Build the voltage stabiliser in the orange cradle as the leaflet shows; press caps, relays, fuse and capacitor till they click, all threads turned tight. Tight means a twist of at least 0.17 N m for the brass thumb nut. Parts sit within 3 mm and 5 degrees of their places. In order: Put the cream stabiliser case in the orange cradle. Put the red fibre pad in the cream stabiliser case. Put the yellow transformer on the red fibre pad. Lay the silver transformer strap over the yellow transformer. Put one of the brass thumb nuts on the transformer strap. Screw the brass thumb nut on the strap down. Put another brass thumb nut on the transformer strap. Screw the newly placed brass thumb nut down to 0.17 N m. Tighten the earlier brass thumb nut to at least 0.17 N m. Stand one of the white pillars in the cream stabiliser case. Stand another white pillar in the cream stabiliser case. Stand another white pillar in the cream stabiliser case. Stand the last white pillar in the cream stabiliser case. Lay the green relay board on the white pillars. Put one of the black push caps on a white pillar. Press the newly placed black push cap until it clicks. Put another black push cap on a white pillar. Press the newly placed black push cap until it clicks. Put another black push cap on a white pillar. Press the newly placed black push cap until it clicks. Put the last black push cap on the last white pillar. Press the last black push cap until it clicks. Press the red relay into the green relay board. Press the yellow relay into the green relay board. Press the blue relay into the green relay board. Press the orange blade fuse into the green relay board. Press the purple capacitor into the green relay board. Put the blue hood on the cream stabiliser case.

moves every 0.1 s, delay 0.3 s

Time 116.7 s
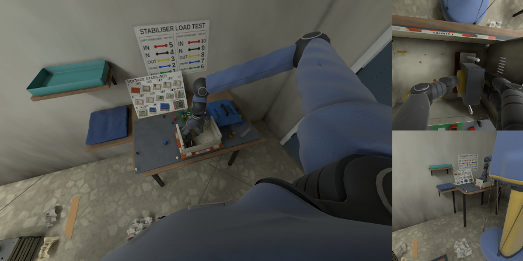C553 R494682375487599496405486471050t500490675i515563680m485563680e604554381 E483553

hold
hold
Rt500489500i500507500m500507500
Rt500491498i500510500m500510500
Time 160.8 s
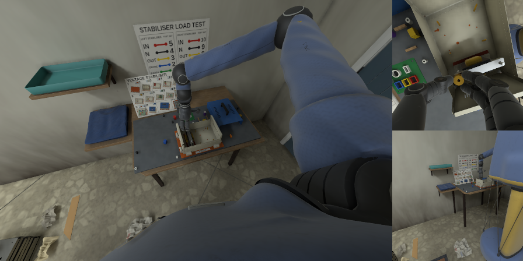C553 R484669386500600499494499400017t500479676i515519678m485518678e581538388 E483553

R500498498500452500500e497490499
R500497499500452500500
R499498498500451500500e494488499
R499498498500451500500
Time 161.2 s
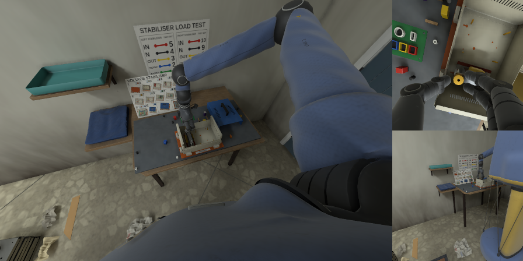C553 R484669385500600500558500418029t500473677i515525678m485524678e578534388 E483553

R499498497500452500500
R500498498500451500500e495490499
R500499498500451500500
R500499498500451500500e494487498
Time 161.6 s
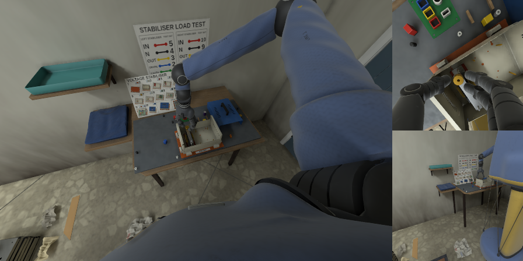C553 R483668385500600500597500477029t500473677i515525678m485525678e575527387 E483553

R500500497500451500500
R500499498500452500500
R500500498500452500500e494490499
R501500498500452500500
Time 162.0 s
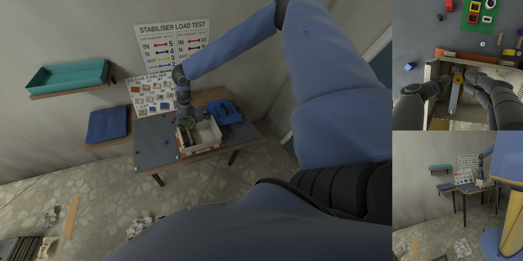C553 R484668385500600500588500547028t500474676i515525678m485525678e573522386 E483553

R500500498500451500500
R500501498500457500500e492490498
R500499499500475500500
hold
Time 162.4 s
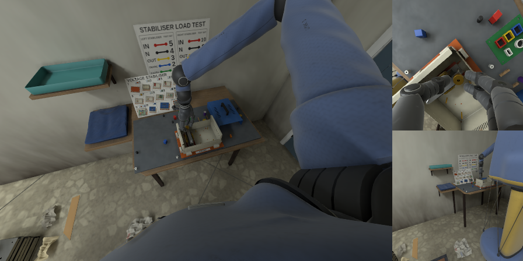C553 R484668384500600500535500594029t500474676i515525678m485525678e569517386 E483553

hold
R499499499500500500500
R499499499
hold
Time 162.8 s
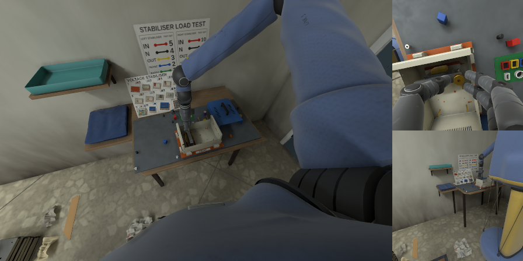C553 R484668384500600500496500600029t500474676i515525678m485525678e567513385 E483553

Rt500504500i500495500m500496500
hold
R500499499500501500500t500505500m500496500
Rt500504500i500495500m500496500
R499499499500503500500t500504500i500495500m500496500
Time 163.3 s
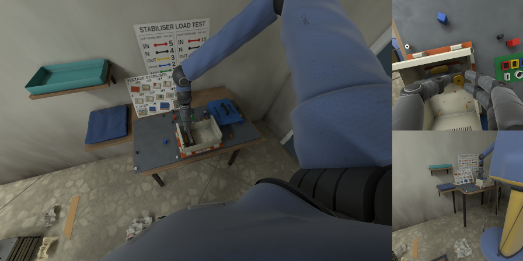C553 R484669384500600500496500600027t500474676i515524678m485524678e567513385 E483553

R499498499500507500500t500504500m500496500
R499498499500516500500t500499500i500501500m500496500
R498499499500531500500i500501500m500496501
R498499499500543500500m500496501
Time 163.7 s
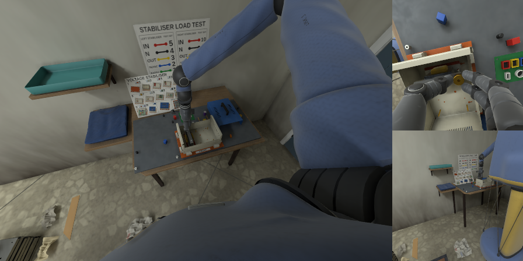C553 R484669384500600500498500600017t500480677i515519678m485519678e567514385 E483553

R498499499500547499500t500505499i500496499m500498499
R498499499500548499500t500513496i500490497m500492496e506514503
R497499499500549500500t500520492i500484494m500487493
R498499500501550500500t500521490i500484493m500485493e509514502
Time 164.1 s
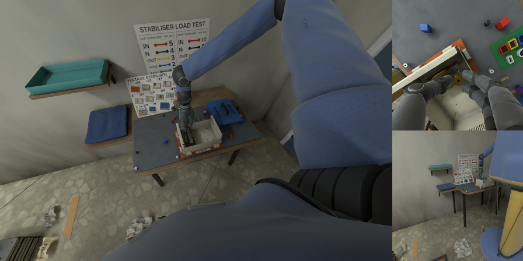C553 R484669384500600500539500592017t500478677i515519678m485517679e570518386 E483553

R499498500501550500500i500484494m500485494
R499498500500549500500t500520491i500484494
R499498500500549500500e507513501
R499498500500548500500
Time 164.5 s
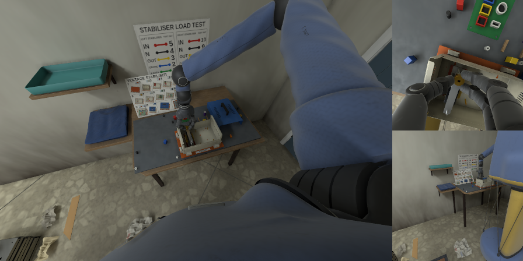C553 R483669385500600500590500544010t500482676i515516678m485515677e573524387 E483553

R499498500500549500500
R500498500500549500500e507512500
R500498500500548499500
R500498499500549499500
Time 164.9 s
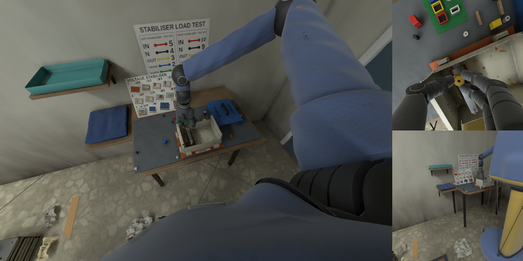C553 R483669385500600500596500474010t500483676i515516678m485515677e576529387 E483553

R500498499501549500500
R500498499501550500500e507512500
R500498499500549500500
R500498498500548500500e506510500
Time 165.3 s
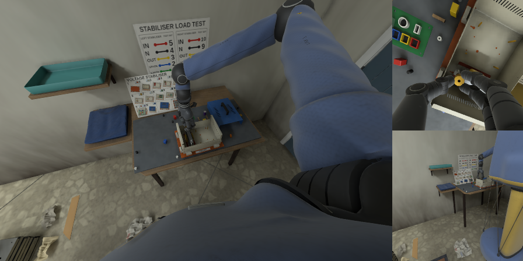C553 R483668386500600499555500417010t500483676i515516678m485515678e578533387 E483553

R500498498500533500500
R499498498500513500500
Rt500519492m500486495
hold
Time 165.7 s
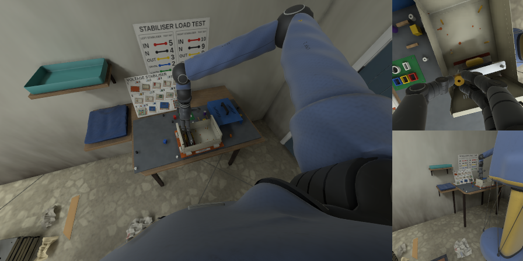C553 R484668386500600500486500401010t500482676i515516678m485514677e581538387 E483553

Rt500517492i500486494m500488495
Rt500507497i500494498m500495498
Rt500499500i500501500m500501500
R499498499500495500500t500499500i500502500m500502500
R499498499500489500500t500498500i500503500m500503500
R499498499500478500500t500497500i500504500m500504500
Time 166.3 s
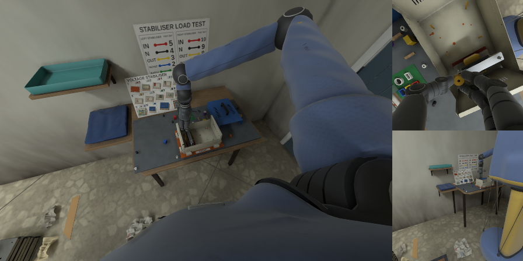C553 R484669386500600500475500403012t500481676i515516678m485515678e581539387 E483553

R499497499500467500500t500493500i500507500m500509500
R499497499501458500500e497491500
R499497498501453500500t500497500m500505500
R499497498500451500500i500501500e494486499
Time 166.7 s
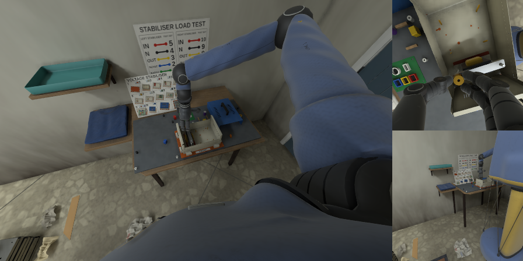C553 R484668386499600500498500400019t500478677i515520678m485519678e581538387 E483553

R500498498500451500500
R499497499500451500500
R499498498500452500500
R500498498500451500500e495490500
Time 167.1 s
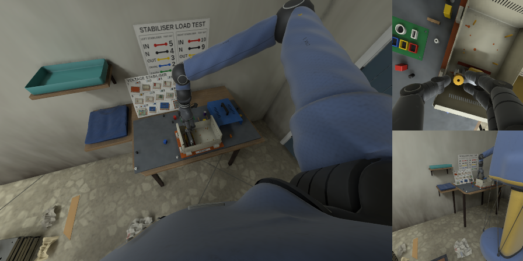C553 R484668386500600500562500422029t500473677i515525678m485525678e579533387 E483553

R500498497500451500500
R499498497500451500500e494487499
R500500497500451500500
R499498499500451500500
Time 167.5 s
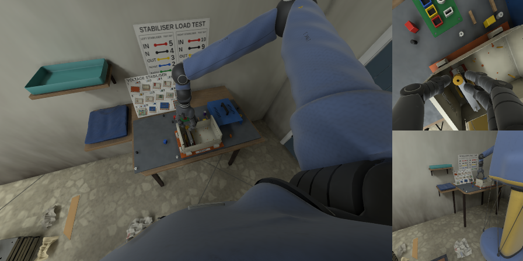C553 R484668385500600500598500482029t500473677i515525678m485525678e576529387 E483553

R500500498500451500500e493489499
R500500498500451500500
R500500498500451500500
R500500498500451500500e493489498
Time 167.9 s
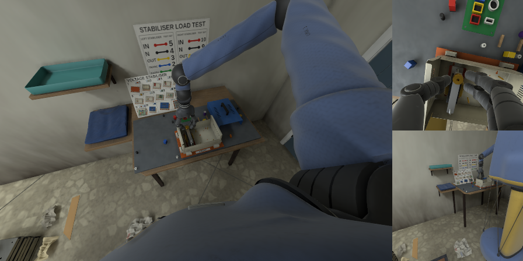C553 R484668385500600500586500551028t500474676i515525678m485525678e573523387 E483553

R501500499500451500500
R501499498500455500500
R500499498500472500500
R500499499500490500500
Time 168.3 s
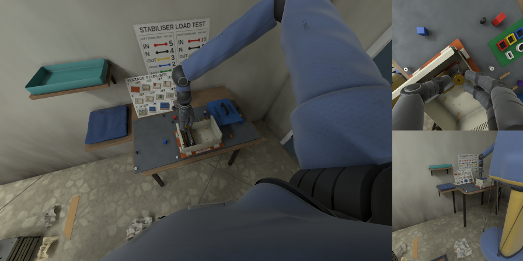C553 R484668384500600500530500595029t500474676i515525678m485525678e570517386 E483553

hold
hold
Rt500504500i500496500m500496500
Rt500505500i500495500m500495500
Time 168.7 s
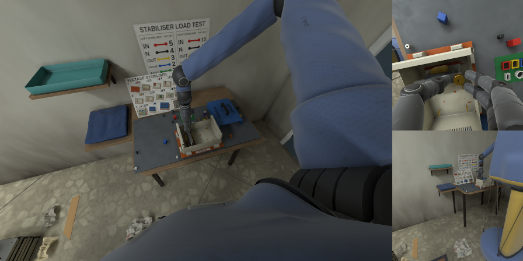C553 R484669384500600500496500600029t500474676i515525678m485525678e568514385 E483553

R499498499i500495500
R499498499500501500500t500505500i500495500m500495500
R499499499500502500500t500505500i500495500m500495500
R499499499500507500500t500499500i500495500m500495500
